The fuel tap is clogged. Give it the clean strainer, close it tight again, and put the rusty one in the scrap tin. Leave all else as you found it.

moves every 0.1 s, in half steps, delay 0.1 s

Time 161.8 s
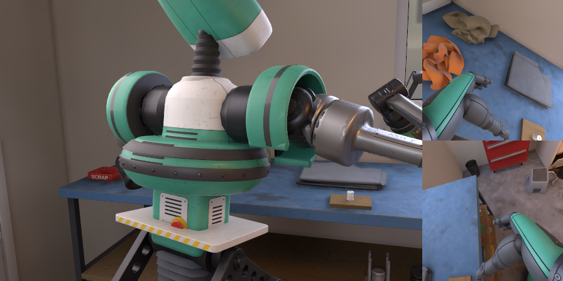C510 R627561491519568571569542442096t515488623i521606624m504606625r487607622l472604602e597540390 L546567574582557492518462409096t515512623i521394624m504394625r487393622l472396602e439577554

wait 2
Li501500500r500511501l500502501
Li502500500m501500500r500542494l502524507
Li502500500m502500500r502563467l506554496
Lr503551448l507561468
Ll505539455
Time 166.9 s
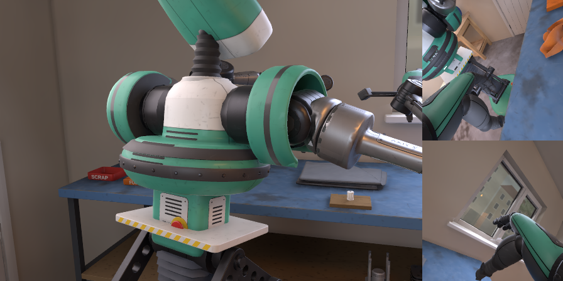C510 R641529524543559568539420545096t515488623i521606624m504606625r487607622l472604602e602546400 L563565556500600500591500540057t515489624i524417626m507417625r490460566l478461560e506508556

R526542470507534559500
R516548466509534558500e496522513
R509554462507536556500
R506556459504536556500
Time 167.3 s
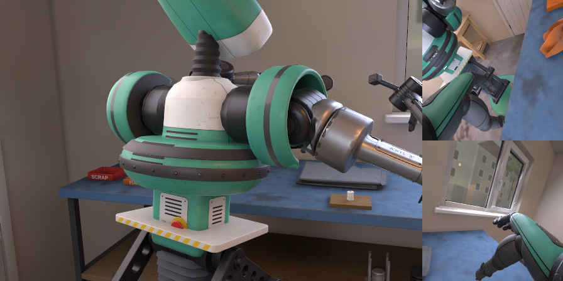C510 R646539517531572563579444525096t515488623i521606624m504606625r487607622l472604602e601552403 L563565556500600500592500540057t515489624i524417626m507417625r490460566l478461560e506508556

R506556459502538557500
R507554460500538552500
R506550464498534548500
R505540472497526538500
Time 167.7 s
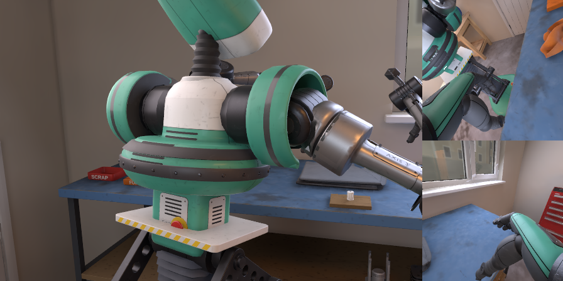C510 R646551508517579558598479499096t515488623i521606624m504606625r487607622l472604602e600557406 L563565556500600500592500540057t515489624i524417626m507417625r490460566l478461560e506508556

R504526482498520526500
R501514490498512514500
hold
R500500497
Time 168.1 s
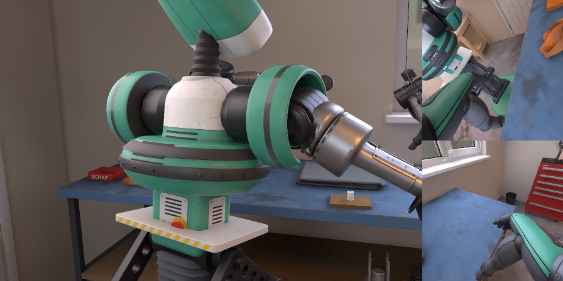C510 R647557504510583556599499484096t515488623i521606624m504606625r487607622l472604602e600559408 L563565556500600500592500540057t515489624i524417626m507417625r490460566l478461560e506508556

hold
hold
B500502501
B500508503
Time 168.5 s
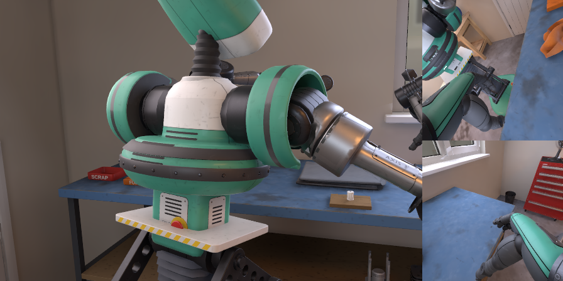C510 R647557504509583555599500484096t515488623i521606624m504606625r487607622l472604602e600558408 L563565556500600500592500540057t515489624i524417626m507417625r490460566l478461560e506508556

B501517506
B501526510
R493496507 L493500507 B501535514
B501543517
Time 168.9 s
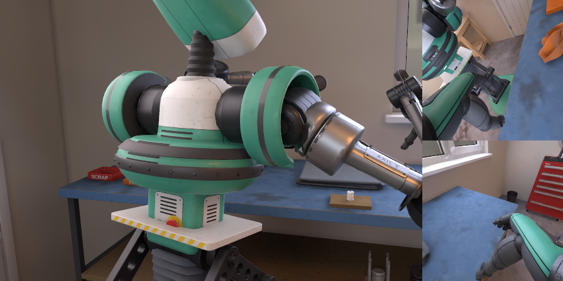C510 R642558510508583555599500485096t515488623i521606624m504606625r487607622l472604602e596558414 L557565561500600500591500542057t515489624i524417626m507417625r490460566l478461560e500508560

B502550519
B502556521
B501562524
B501566526
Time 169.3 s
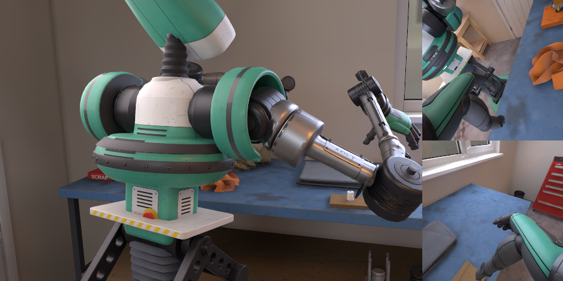C510 R623558532505583556600500491096t515488623i521606624m504606625r487607622l472604602e583558433 L536565578500600500588500547057t515489624i524417626m507417625r490460566l478461560e479508574

B501569527
B501572527
B501573528
B502571528
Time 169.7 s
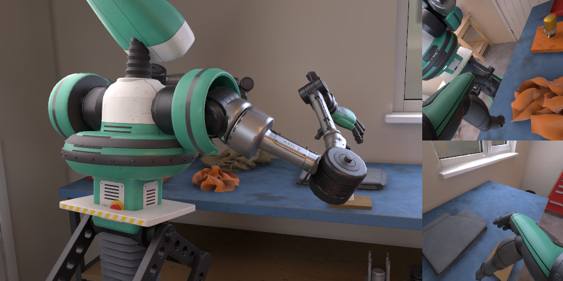C510 R594557560501583556600500499096t515488623i521606624m504606625r487607622l472604602e563558458 L504565599500600500584500554057t515489624i524417626m507417625r490460566l478461560e448508590

B502569527
B501567526
B501563524
B502557522
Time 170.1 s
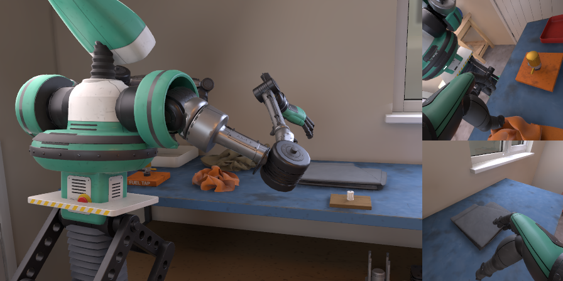C510 R563557586496583555600500506096t515488623i521606624m504606625r487607622l472604602e540558482 L470566618500600500580500560057t515489624i524417626m507417625r490460566l478461560e415508605

B502551520
B501544517
B501536514
B501528511
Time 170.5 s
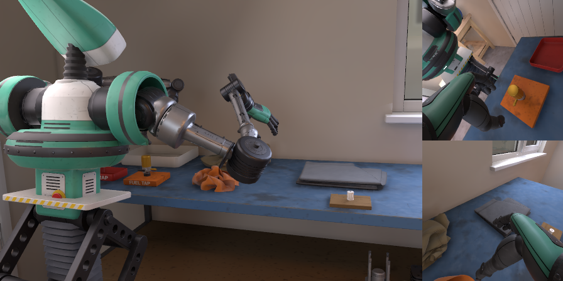C510 R541557603494583555599500512096t515488623i521606624m504606625r487607622l472604602e522558499 L446565630500600500577500564057t515489624i524417626m507417625r490460566l478461560e389508614

B501519507
B500509503
hold
hold
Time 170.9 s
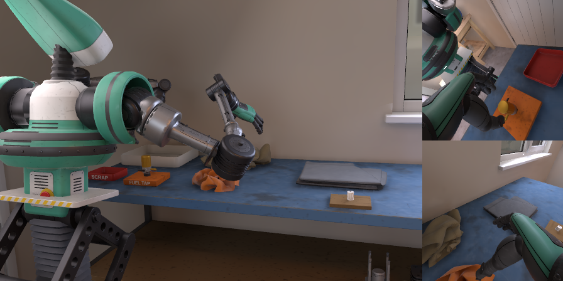C510 R528557611492583555599500514096t515488623i521606624m504606625r487607622l472604602e514558506 L433565635501600500575500566057t515489624i524417626m507417625r490460566l478461560e380508618

hold
hold
hold
hold
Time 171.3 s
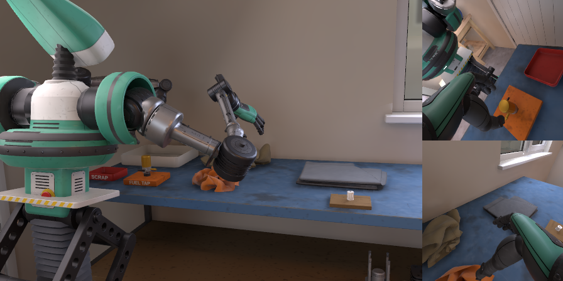C510 R530557610492583555599500514096t515488623i521606624m504606625r487607622l472604602e515558505 L434565635500600500575500566057t515489624i524417626m507417625r490460566l478461560e380508617

hold
L500508497t500499500i500501500m500501500
L498520496t500495500i500505500m500505500
L497538494
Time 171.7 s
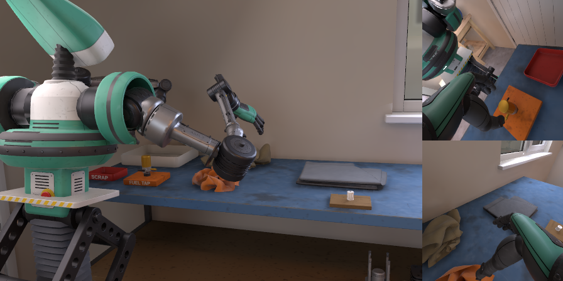C510 R529557610492583555599500514096t515488623i521606624m504606625r487607622l472604602e515558505 L434566635500600500575500566057t515489624i524417626m507417625r490460566l478461560e379508618

L498550493t500499500i500500499m500501500
L500554494t500491499i500504499m500504499r500500499l501500499
L500552494t500499500i500501500m500501500r499500500l501500500e501518501
L500546497t500494499i500504500m500504499r500500499l500500499
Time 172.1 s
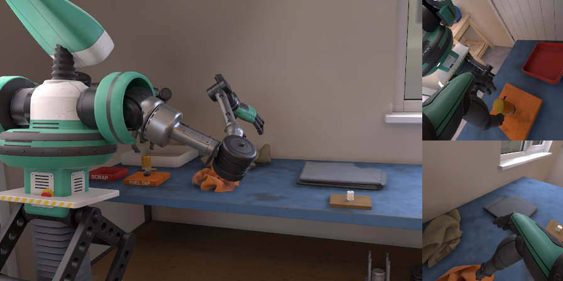C510 R529557611492583555599500515096t515488623i521606624m504606625r487607622l472604602e515558505 L433575634500600500575500566048t515484624i524421625m507421625r490460566l479461560e379513619

L499538499t500503501i500500501m500499501r500500501l500500501
L497528500t500503500
L500518500i500499500
L500508500
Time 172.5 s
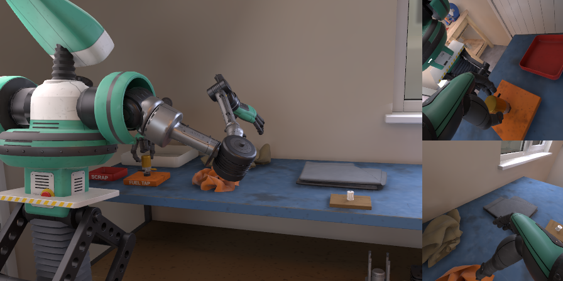C510 R529557611492583555599500514096t515488623i521606624m504606625r487607622l472604602e515558505 L433583633500600500575500566044t515482624i524423626m506423625r490460566l479461560e380517619

Lr500500499
hold
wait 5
Lt500495500i500505500m500506499
hold
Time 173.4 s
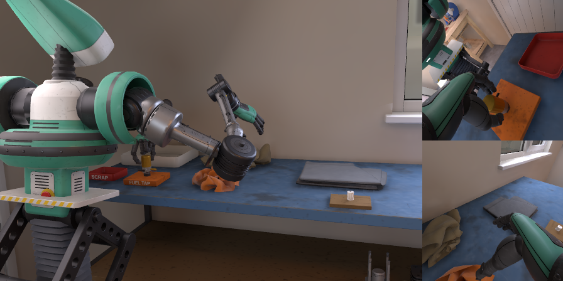C510 R529557611492583555599500515096t515488623i521606624m504606625r487607622l472604602e515558505 L433585633500600500575500566047t515484624i524423625m507422626r490460566l479461560e380517619

Li500505500m500505500
Lt500496500i500505500m500504500
Li500504500m500504500
Lt500497500i500505500m500505500
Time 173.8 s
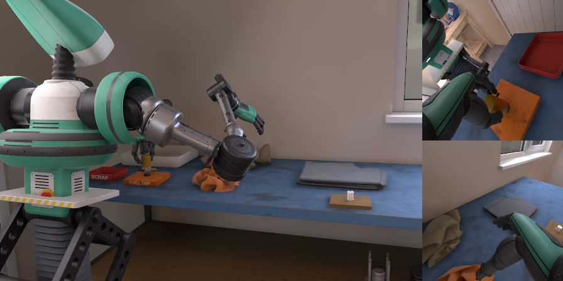C510 R529557611492583555599500515096t515488623i521606624m504606625r487607622l472604602e515558505 L433585633500600500575500566036t515479624i524429625m506429625r490460566l479461560e380517619

Lt500497500i500505500m500499500
Lt500501500i500505500m500499500
Li500505500
Lt500496499i500502499m500503499l500500499
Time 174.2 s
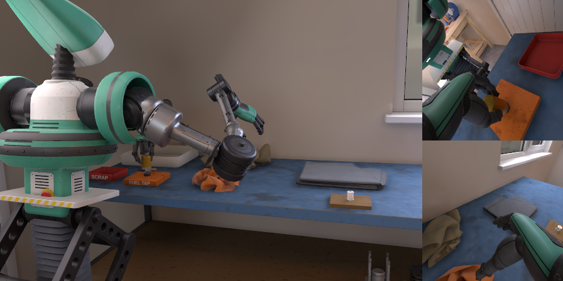C510 R529557611492583555599500515096t515488623i521606624m504606625r487607622l472604602e515558505 L433585633500600500575500566031t515478624i524434625m507429626r490460566l479461560e380517619

Lt501486497i499505498m499507498r500500498l500500497
Lt501483497i499507498m499508498r500500497l501500497
L500498500500498500500t501483496i499508498m500508497r500500497
L501498499500492500500t501481495i499509497m500510496r500500497l501499497
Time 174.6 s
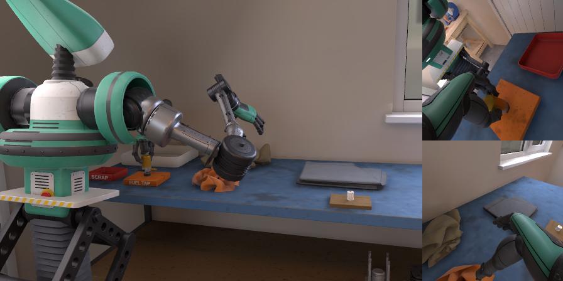C510 R529557611492583555599500515096t515488623i521606624m504606625r487607622l472604602e515558505 L433585633500600500575500566027t516475624i524436625m506430625r490460564l479461557e380517619

L501498499500486500500t501478494i498510497m500512496r500500497
L501498499500482500500r500500497l500500498
L501498499500478500500t503475492i498511496m499514495r500500497l500500498
L501498499500474500500t504472490i498513495m499516494l500500498
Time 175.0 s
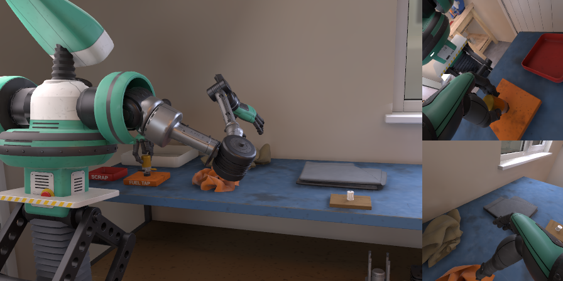C510 R529557611492583555599500515096t515488623i521606624m504606625r487607622l472604602e515558505 L433585634500600501568500574026t514474624i524437625m507430625r490460560l479460555e379518619

L501498499499472499500t506470489i498514495m499517493r500499497l500499498e489496506
L503498497499468499500t507470489m499518493l500499498
L503496497499464499500i497512496
L503496497499458499500t510470489r499499499l500499499
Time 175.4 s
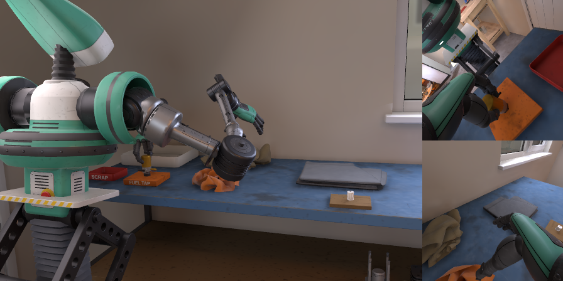C510 R529557611492583555599500515096t515488623i521606624m504606625r487607622l472604602e515558505 L433585634500600501554500584025t510473624i525439624m507429625r490459557l479459552e376518621

L504496498497450500500
L504496498497440500500
L504494501500428500500t511471489i497513495m499520492r500498499
L503494503500418500500
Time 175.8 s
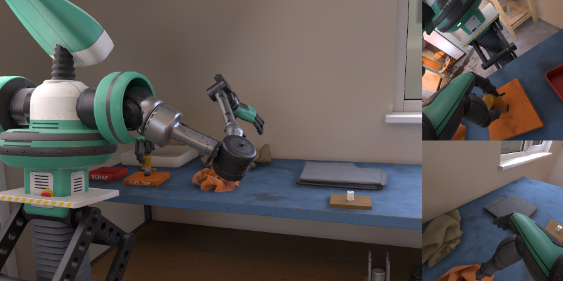C510 R529557610492583555599500515096t515488623i521606624m504606625r487607622l472604602e515558505 L432585633500600500523500597025t513473624i524437625m506429625r490458557l478459551e369519623

L503494506499406499500t504473489i497517494
L500492508499396499500e398484511
L502492510499390499500t499475490i497519493e397468501
L500492511500386497500e404460494
